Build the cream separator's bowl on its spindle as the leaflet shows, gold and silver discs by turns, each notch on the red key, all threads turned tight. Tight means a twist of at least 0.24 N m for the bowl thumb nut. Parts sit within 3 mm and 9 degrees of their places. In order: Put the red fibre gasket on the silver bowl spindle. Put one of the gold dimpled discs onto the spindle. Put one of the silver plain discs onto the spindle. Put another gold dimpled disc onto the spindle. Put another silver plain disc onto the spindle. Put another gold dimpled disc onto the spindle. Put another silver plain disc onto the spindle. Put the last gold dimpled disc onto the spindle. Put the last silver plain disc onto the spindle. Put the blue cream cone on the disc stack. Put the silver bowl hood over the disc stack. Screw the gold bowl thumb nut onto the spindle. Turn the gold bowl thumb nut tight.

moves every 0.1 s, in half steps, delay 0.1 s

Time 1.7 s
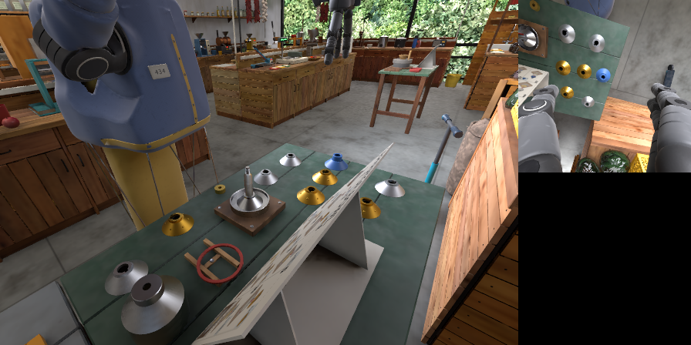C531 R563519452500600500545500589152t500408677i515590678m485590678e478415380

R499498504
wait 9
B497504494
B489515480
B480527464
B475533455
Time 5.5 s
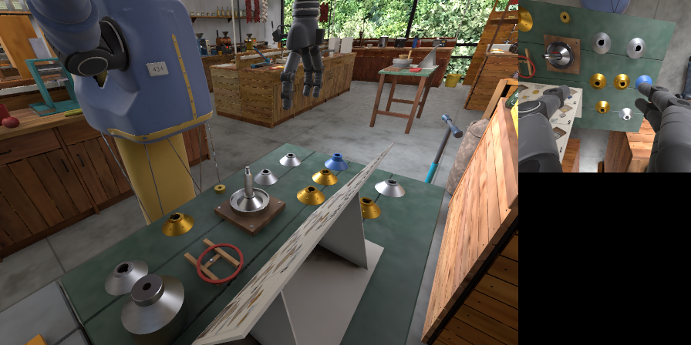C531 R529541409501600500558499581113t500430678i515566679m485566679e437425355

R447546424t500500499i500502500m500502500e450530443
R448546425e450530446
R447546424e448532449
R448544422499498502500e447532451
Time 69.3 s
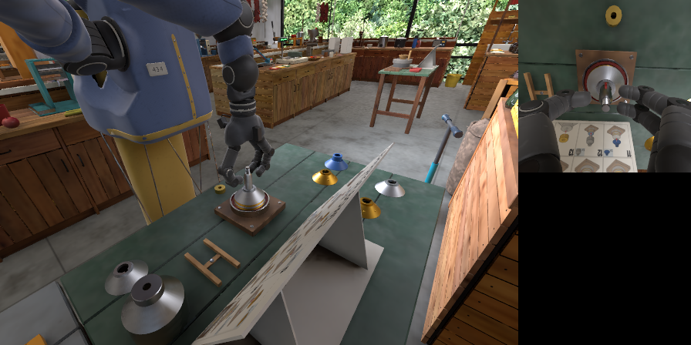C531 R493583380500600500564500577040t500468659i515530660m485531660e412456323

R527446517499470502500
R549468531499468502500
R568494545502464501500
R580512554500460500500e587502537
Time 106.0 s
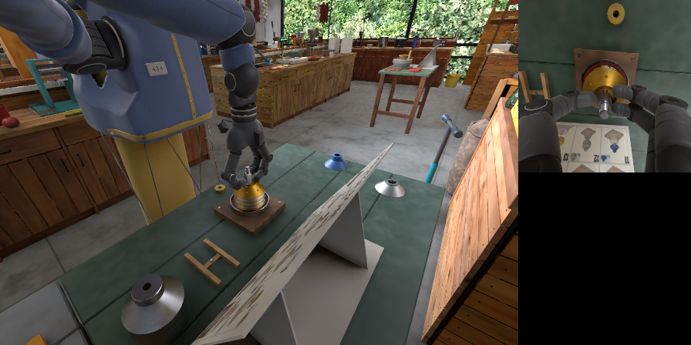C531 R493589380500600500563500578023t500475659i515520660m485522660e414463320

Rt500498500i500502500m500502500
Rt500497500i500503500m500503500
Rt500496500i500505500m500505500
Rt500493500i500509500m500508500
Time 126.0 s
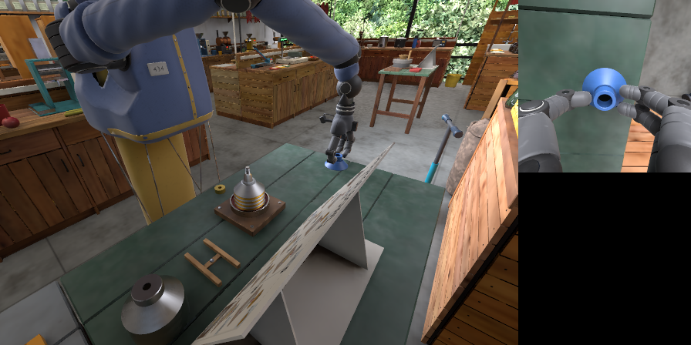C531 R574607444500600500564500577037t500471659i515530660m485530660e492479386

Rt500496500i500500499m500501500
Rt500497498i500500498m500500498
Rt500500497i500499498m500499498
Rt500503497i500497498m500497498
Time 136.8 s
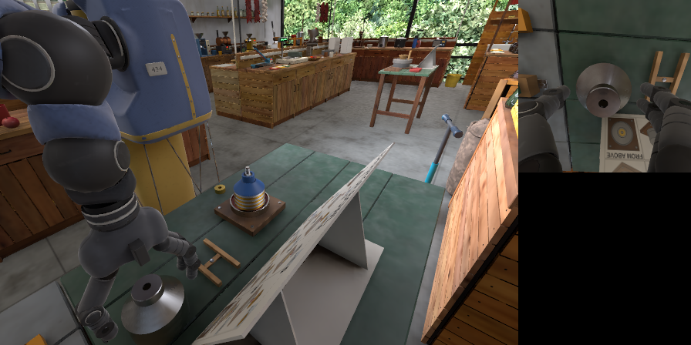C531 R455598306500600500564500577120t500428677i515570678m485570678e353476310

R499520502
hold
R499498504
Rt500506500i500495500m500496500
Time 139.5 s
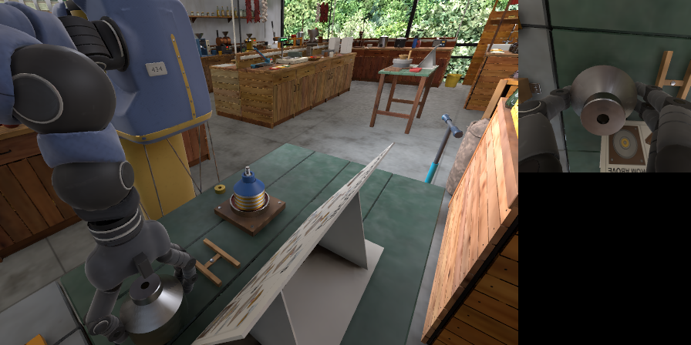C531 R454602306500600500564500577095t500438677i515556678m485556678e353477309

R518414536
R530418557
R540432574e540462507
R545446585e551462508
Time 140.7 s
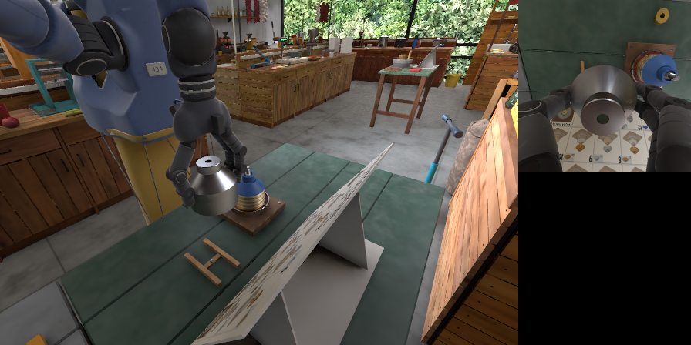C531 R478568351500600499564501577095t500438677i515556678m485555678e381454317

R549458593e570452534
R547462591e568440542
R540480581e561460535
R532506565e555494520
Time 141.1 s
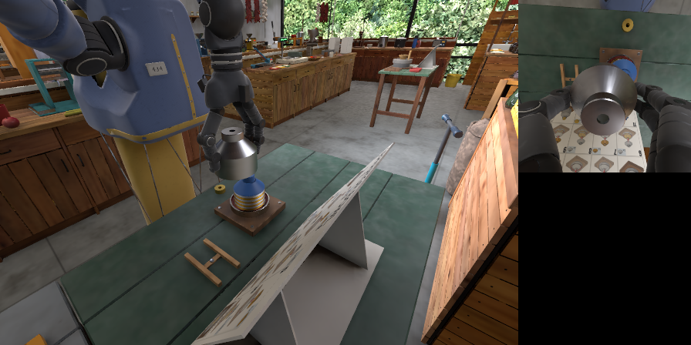C531 R489560371500600499564501577095t500438677i515556678m485555678e397442325

R520540540e545522503
R510568520e535542489
R501586508e530552482
R499588504e525560479
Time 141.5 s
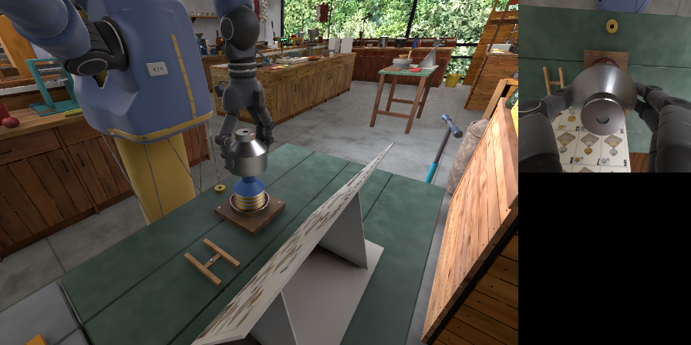C531 R494568380499600500564501577095t500438677i515556678m485555678e408444327

R498570503e518568476
R498550503
R499534502
R499520502
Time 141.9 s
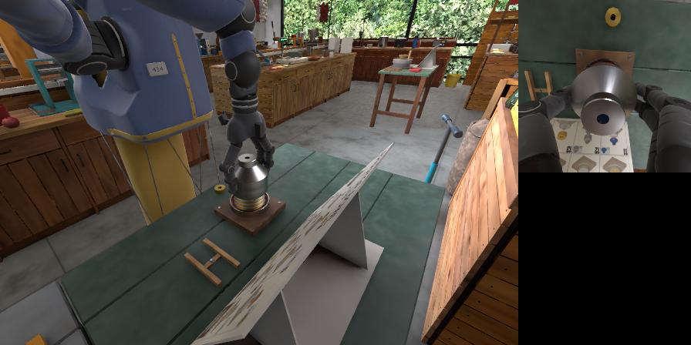C531 R494585381500600500564500577095t500438677i515556678m485555678e414456323

R500506503
hold
hold
hold
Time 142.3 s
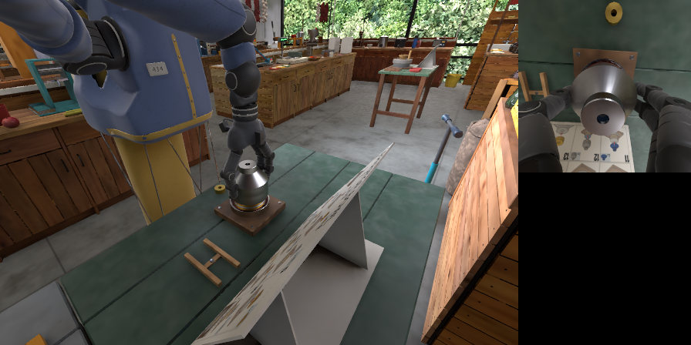C531 R494589380500600500564500577095t500438677i515556678m485555678e415459322

R498496503
R498500503
R500502503
R500504503
R500504503
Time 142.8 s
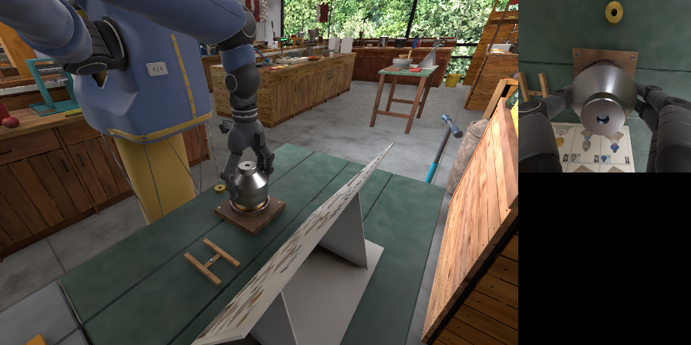C531 R494590381500600500564500577095t500438677i515556678m485555678e415459322

R498504503
R498504503
R499504502
R500504503
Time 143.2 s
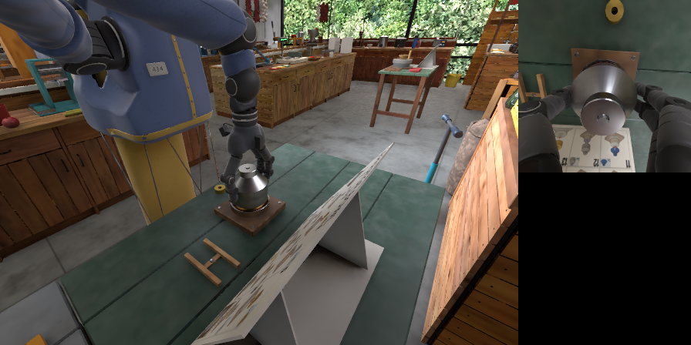C531 R494592381500600500564500577095t500438677i515556678m485555678e415461322

R500504503
R500504503
R498504503
R498504503t500511500i500490500m500491500
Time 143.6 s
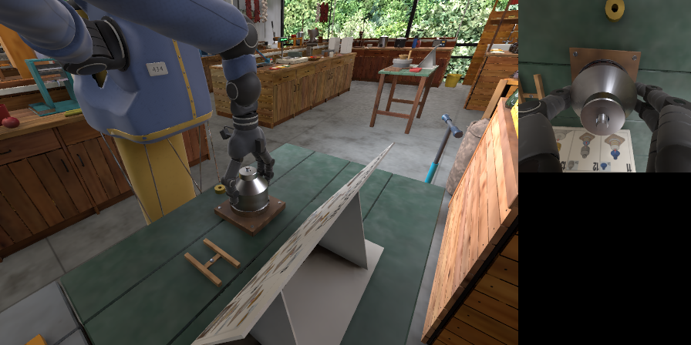C531 R494594381500600500564500577095t500438677i515556678m485555678e416462322

Rt500501500i500500501m500500501
Rt500499500i500502500m500502500
Rt500497500i500503500m500503500
Rt500497500i500503500m500503500
Rt500493500i500509500m500509500
Ri500509500m500510500
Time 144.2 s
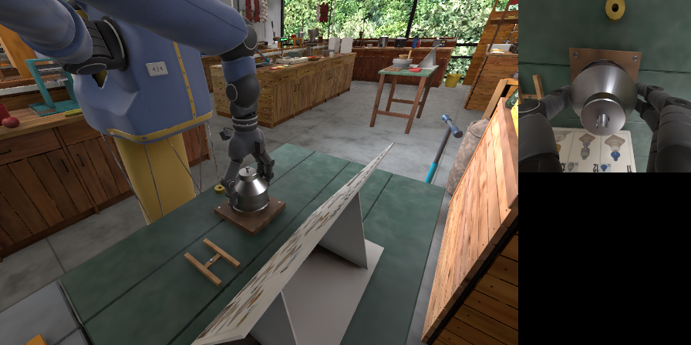C531 R494594381500600500564500577101t500435677i515559679m485558679e416463321

Rt500496499m500508499
hold
hold
Rt500501500
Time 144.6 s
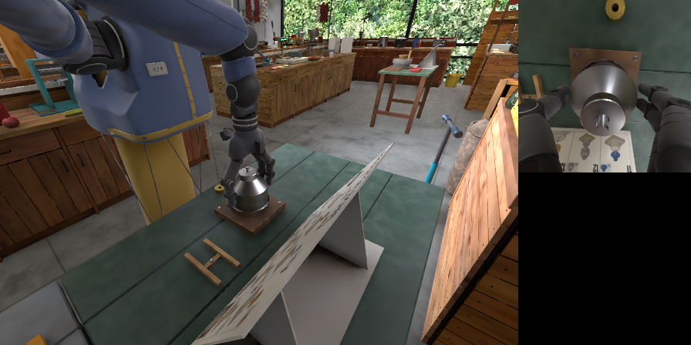C531 R494594381500600500564500577116t500430676i515568679m485568678e416463321

R500498503
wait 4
R499484502
R499466502500496500500e489480505
R500442503500480500500e484464508
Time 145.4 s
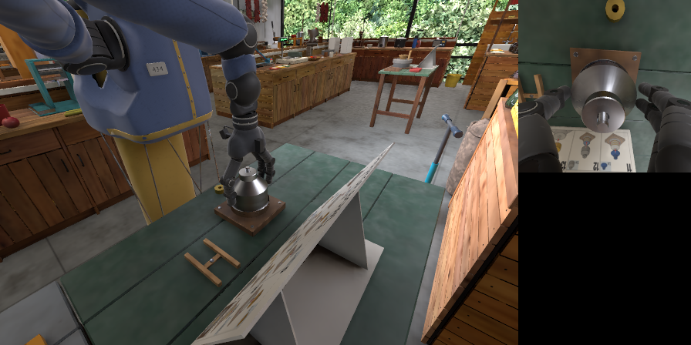C531 R494593380500600500563500577115t500431676i515568679m485568678e416462321

R502424504500462500500t500504500i500497499m500496500e477452511
R500416503500446500500t500512500i500490499m500488500e473448513
R499418504500436500500i500489499m500488500e474450515
R492428511500436500500t500509500i500488500m500488500e475454514
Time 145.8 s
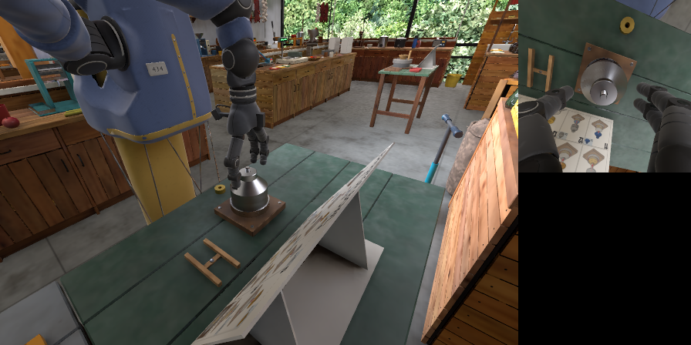C531 R494576381501600500534500594102t500437676i515562678m485562678e411452324

R480444520499440502500t500505500i500487500m500488500e479464512
R463470537499436502500t500504500i500487497m500488497e482476507
R449496552502432501500t500505500i500488492m500488492e488488503
R444512556502430501500t500507500i500487485m500488486
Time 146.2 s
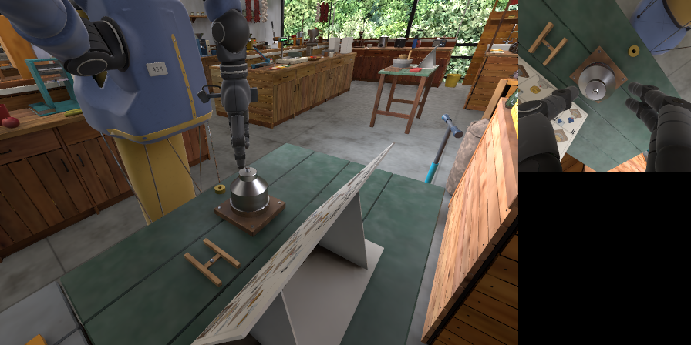C531 R488567386501600500485501599080t500445676i515547676m485547677e406443327

R444522556500430500500t500511493i500488485m500488485
R447530555500430500500t500512490i500496493m500496493e508510499
R448536554502428501500t500512486i500496496m500496495e516512499
R455548548502428501500t500511490i500500499m500500499e524524495
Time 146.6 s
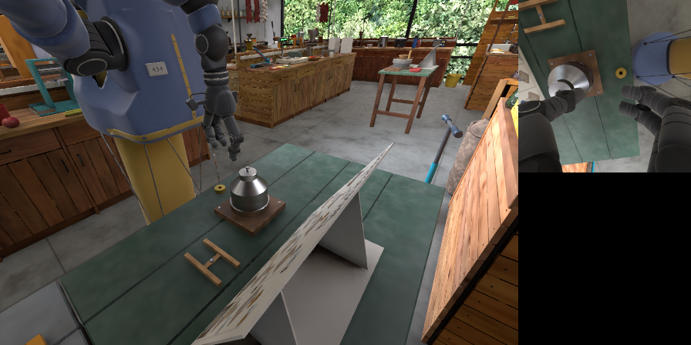C531 R476573398501600499435501576055t500457669i515534662m485535662e407442328

R463558537502430501500t500508500i500496498m500496498e529538491
R474568525502430501500t500498501i500499499m500498499e534550488
R484574515500432500500t500499496e535556483
R490574510500444500500t500500494e535560486
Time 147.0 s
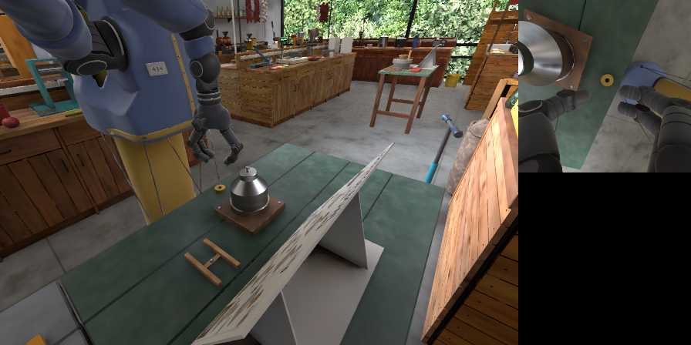C531 R469587405500600500405500531045t500464665i515532660m485532660e415449327

R496566505500460500500t500503496e527556487
R499548504501478498500t500503500i500496498m500496498e516542492
R498528503t500501500i500499500m500501500e505528494
R499512502t500503498i500497499m500498499
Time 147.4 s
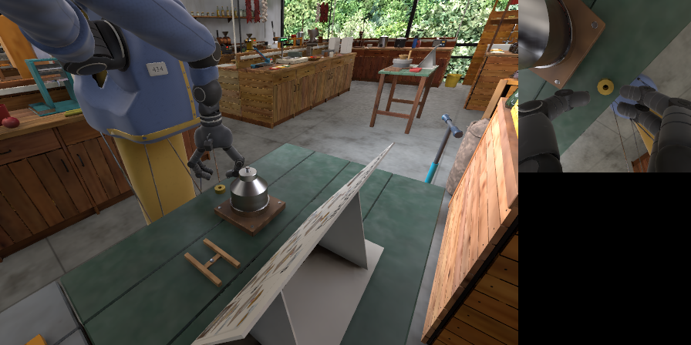C531 R468601405500600500400500506042t500467660i515531659m485530659e423459325

Rt500500499i500502501m500502501
hold
hold
hold
R500512503
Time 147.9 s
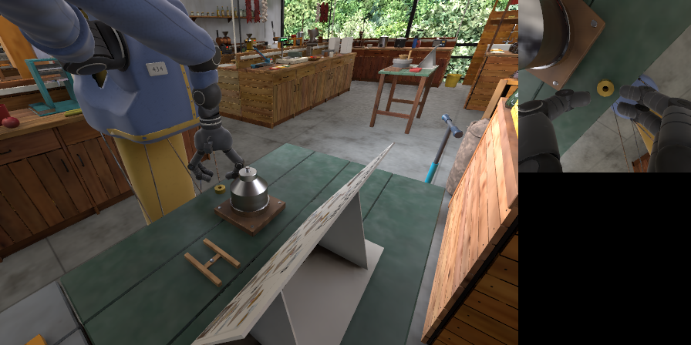C531 R468602405500600500400500507042t500467658i515532660m485532660e423461325

R501528506
R499540504
R499546502
R499536502
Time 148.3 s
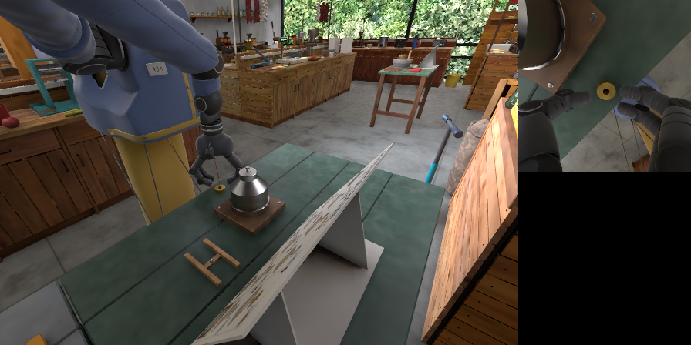C531 R468608406500600500400500507043t500467658i515532660m485532660e426466324

R499520502
R498506503
R499500504
hold
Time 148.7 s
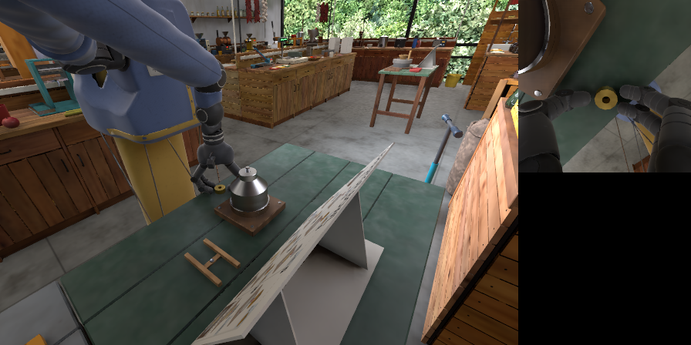C531 R468614406500600500400500507043t500467658i515532660m485532660e428471324

Rt500505500i500496500m500496500
Rt500513500i500488500m500488500
Ri500488500m500488500
Rt500510500i500488500m500489500
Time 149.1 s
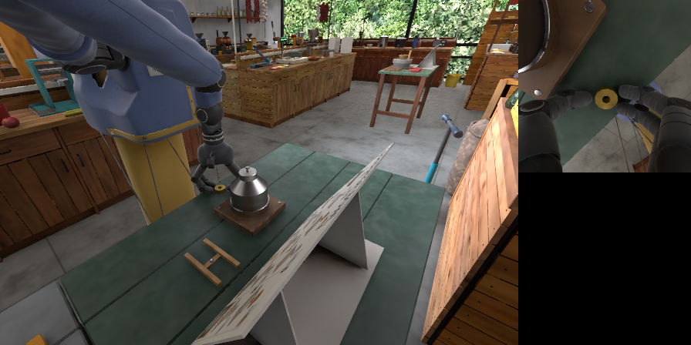C531 R468614406500600500400500507035t500471659i515529660m485528660e428471324

Rt500496499i500500499m500500499
Rt500499497i500498497m500498497
Rt500503495i500497496m500496496
hold
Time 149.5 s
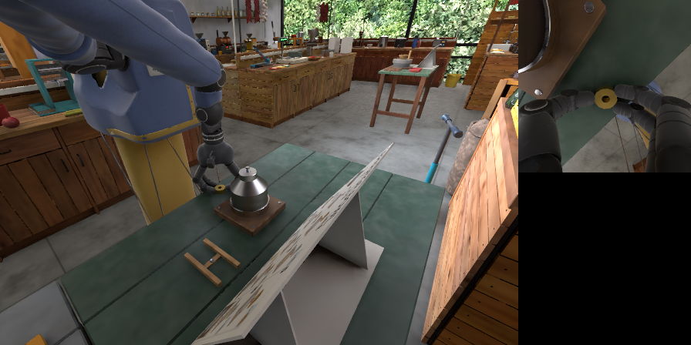C531 R468613406500600500400500507029t500473659i515524660m485524660e428471324

Rt500507498i500495499m500495499
hold
hold
R500488503t500506498i500494498m500494498
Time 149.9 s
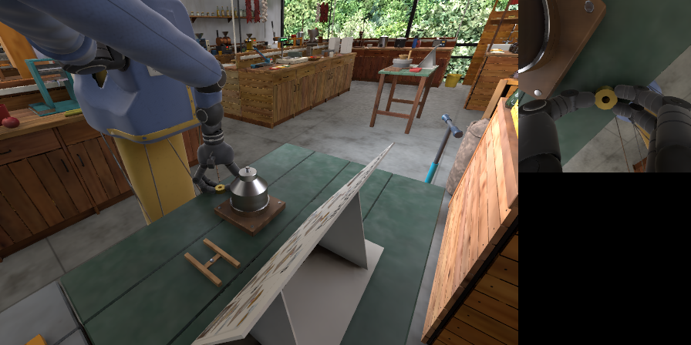C531 R468614406500600500400500507027t500475657i515524660m485524660e428472324

R500474503499498502500e490478500
R499452502499486502500i500493497m500493497e480456503
R500428503500472500500e468444506
R500412503500452500500e456434505
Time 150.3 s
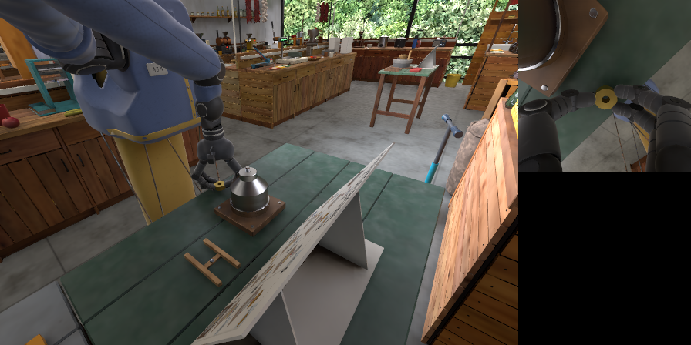C531 R468608406500600500400500502026t500475658i515524660m485523660e426466325

R502408501500434500500e451432506
R510408493500428500500e446436505
R521414481502426501500e444442506
R536424467500426503500
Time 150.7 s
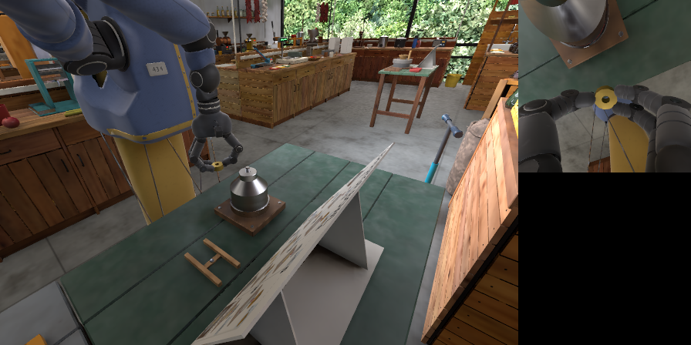C531 R469589405501600500409501458026t500475658i515523660m485523660e417450327

R548436455499426502500
R555450449500426500500
R556460447500428500500e478488499
R559466444500430500500e489484505
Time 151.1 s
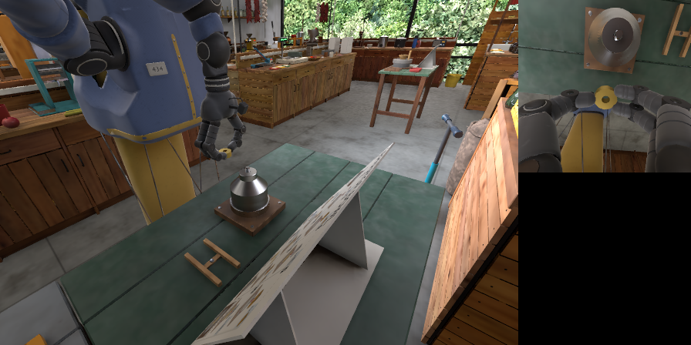C531 R479575395500600500446500416026t500475658i515523660m485523660e408443328

R559474444500436500500e498488506
R549494454498456499500e506502502
R532514469498482499500e512514497
R516522485498496499500
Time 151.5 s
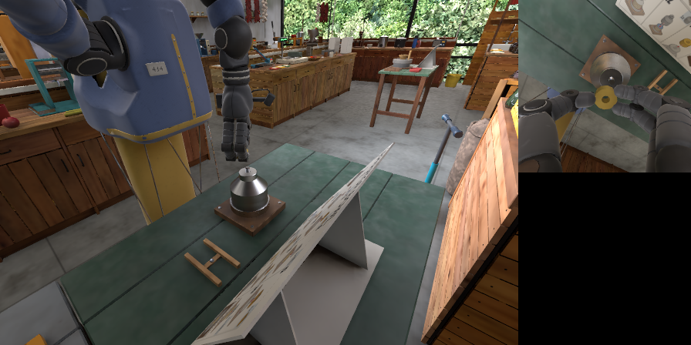C531 R491570383500600501489501401026t500475658i515523660m485523660e408440329

R506518495
R502510501498500499500
hold
hold
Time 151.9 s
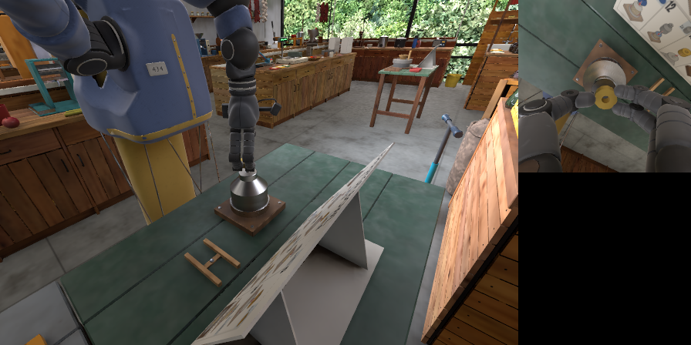C531 R493575380500600500491500400026t500475658i515523660m485523660e410443328

hold
hold
R499498504
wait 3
R499500504
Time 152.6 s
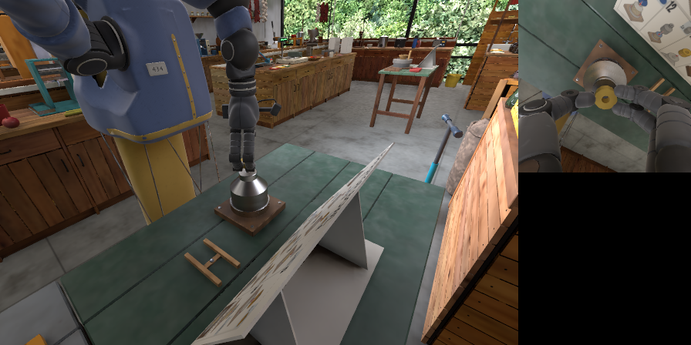C531 R493575380500600500491500400026t500475658i515523660m485523660e410443328

R499504504
R499506504
R499506502
R499506502
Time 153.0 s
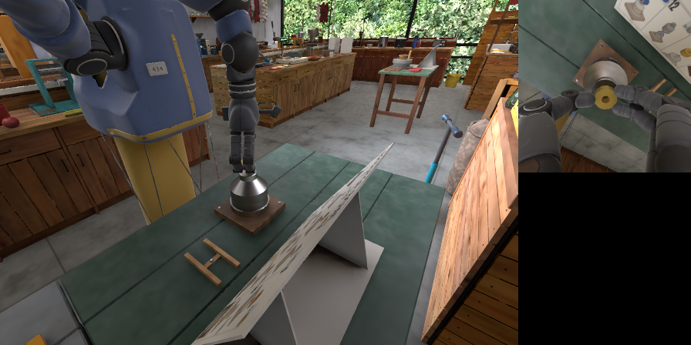C531 R493576381500600500491500400026t500475658i515523660m485523660e411444328

R500506503
R499506504
R499506504
R500496503
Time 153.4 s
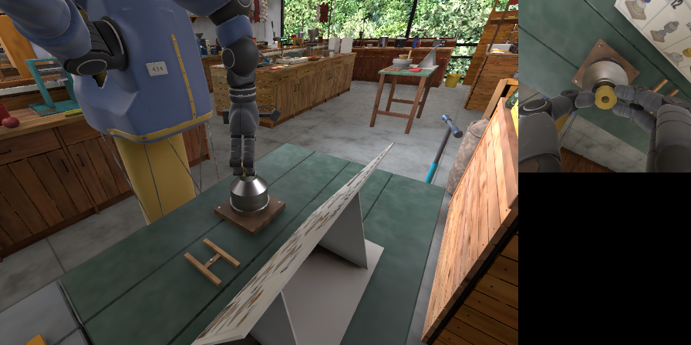C531 R493578380500600500491500400027t500474658i515523660m485523660e412445328

hold
hold
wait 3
R499496504500540500500
R499496504500578500500
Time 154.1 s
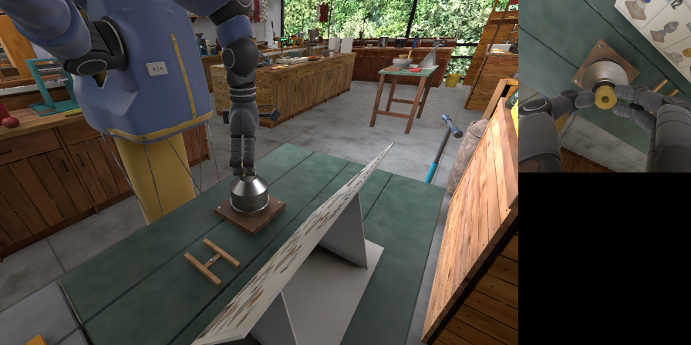C531 R493578381500600500487500401027t500474658i515523660m485523660e412445328

R499498504500592500500e497518490
R498498506500592500500
R500496507500592500500
R500498507500592500500e500518493
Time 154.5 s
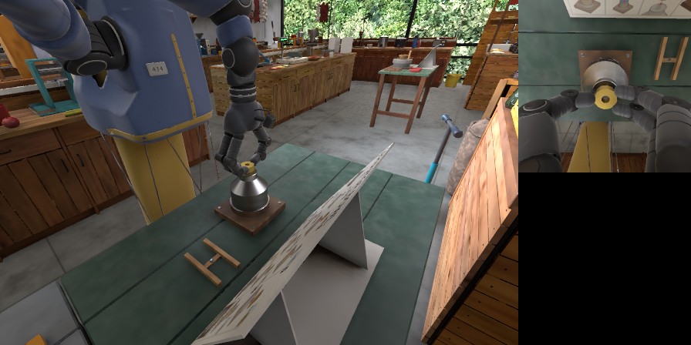C531 R494578381500600500426500432027t500474658i515524660m485523660e411448326

R500498507499592502500
R500498507499592502500
R501498508500592500500t500506499e499518492
R501496508498592499500
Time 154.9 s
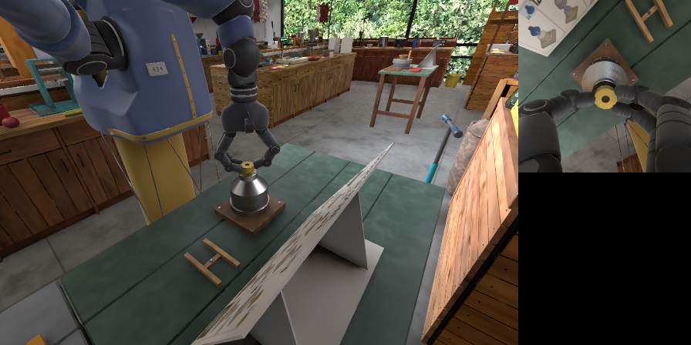C531 R494578380500600500400500497026t500475658i515524660m485523660e411452324

R501496508498592499500
R501498508500590500500e500518493
R502498507500590500500
R504498508499592502500e503518492
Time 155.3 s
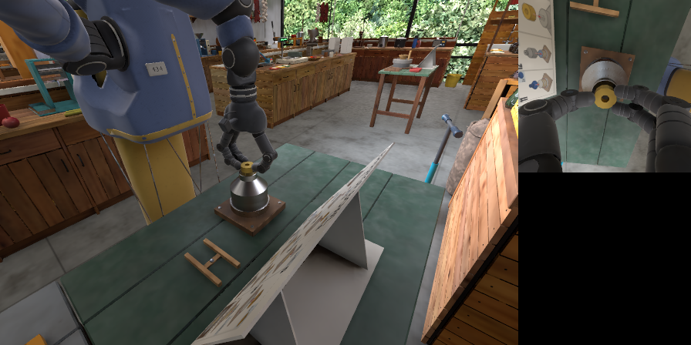C531 R494578380500600500422500563026t500474659i515523660m485522660e411454323

R504498508499592502500e502516494
R505498506500592500500e499514494
R504498505498592499500e498514493
R504498505497590500500
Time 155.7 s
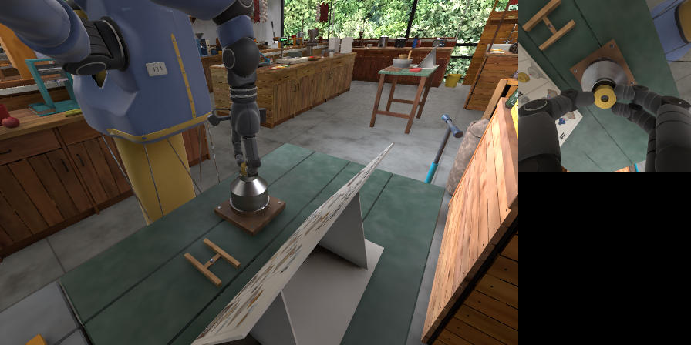C531 R494578380500600500482500598026t500474659i515523660m485522660e411457322

R504498505499592502500
R504498505500592500500e498518493
R505498504500590500500
R503498502500590500500e498516493
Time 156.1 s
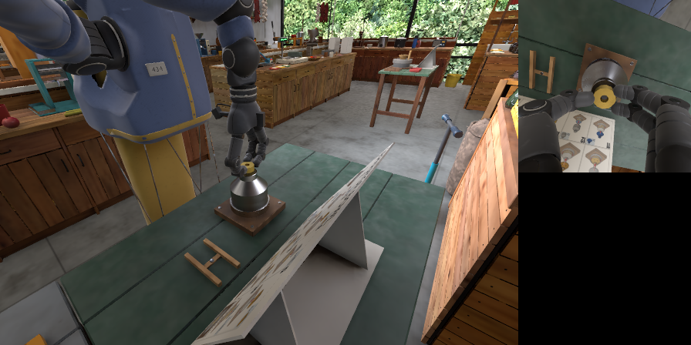C531 R494578380500600500550500587026t500473659i515522660m485521660e411460321

R502498504500592500500
R502498504500592500500e499518494
R502498504499592502500t500508497m500496498
R502498504499594502500e499514494
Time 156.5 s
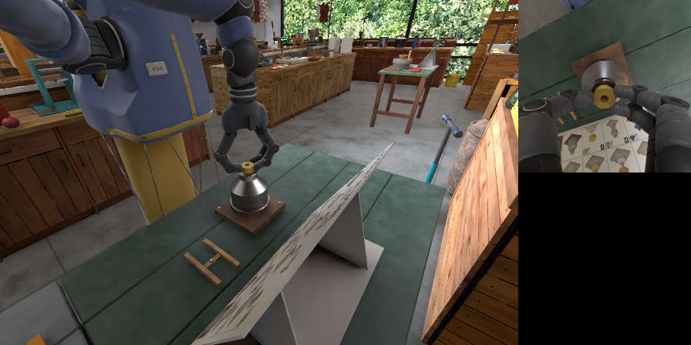C531 R494578380500600500594500533026t500473659i515522660m485521660e410463319

R502498504498592499500
R499498504498592499500e495514494
R500498503500574500500
R502498504500536500500
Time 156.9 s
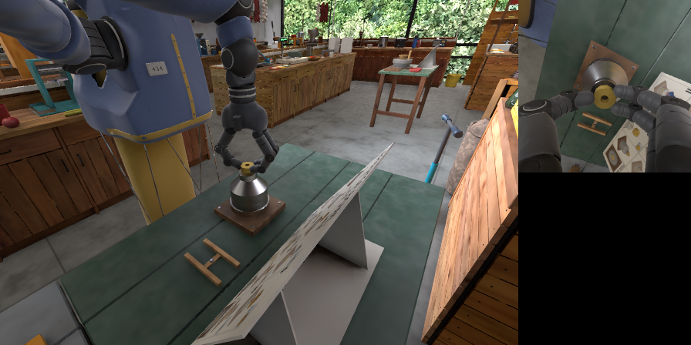C531 R493578380500600500594500465027t500473659i515522660m485522660e410465318

R502498504500510500500
hold
hold
R500496503500500500500
hold
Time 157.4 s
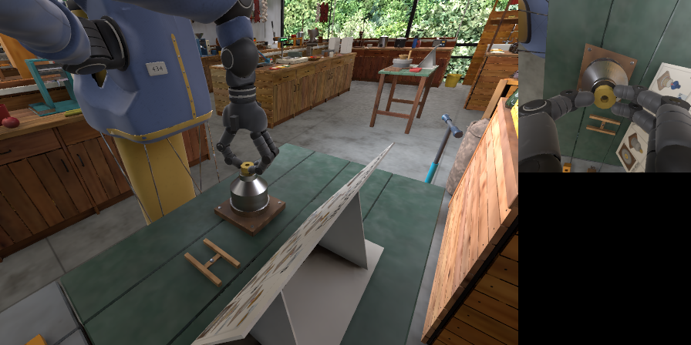C531 R493578380500600500590500456027t500473659i515522660m485522660e410466318

hold
hold
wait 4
R500498503t500506497i500496498m500497499e499494502
R502498504500496500500t500502499i500498499m500499500e501480508
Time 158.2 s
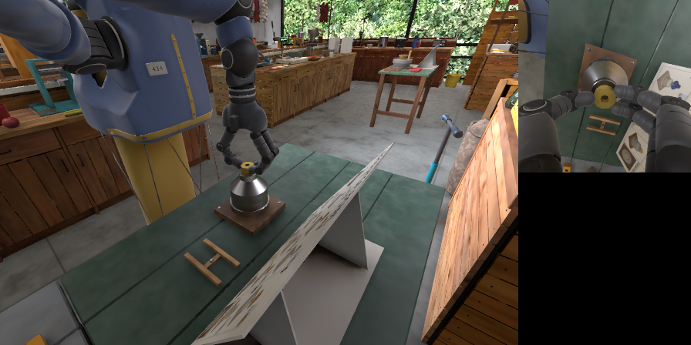C531 R493578380500600500590500456027t500473659i515523660m485522660e410466318

R502500507500482500500t500499500i500501500m500501500e503470512
R502502507500464500500t500498500i500503500m500502500
R502502504500438500500t500496500i500504500m500504500
R500500503500416500500t500496500i500505500m500505500e502494504
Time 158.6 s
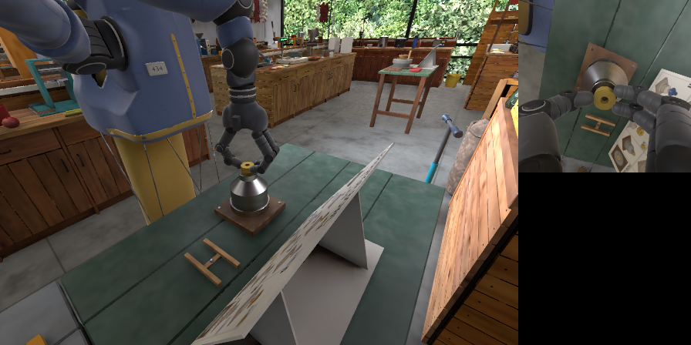C531 R494578381501600500595500469029t500472659i515523660m485523660e410461320

R500498503500408500500t500496500m500504500
R499498504500406500500e499488504
R498498503500406500500t500499500i500502500m500502500
R499496502500408500500t500502500e498490503
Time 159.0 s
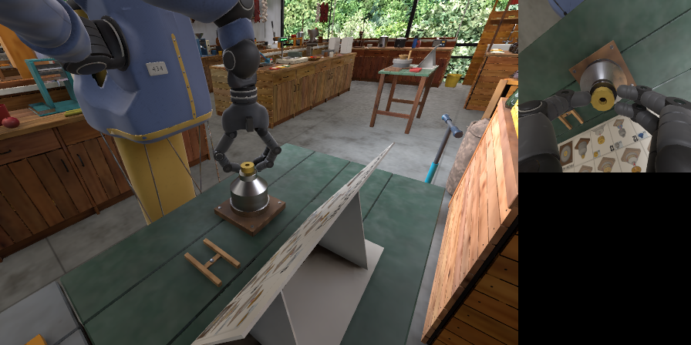C531 R494579381500600500593500536038t500467659i515528660m485527660e411458321

R499496502500406500500
R500496503500406500500e499490504
R500498503500408500500
R500498503500406500500e499488504
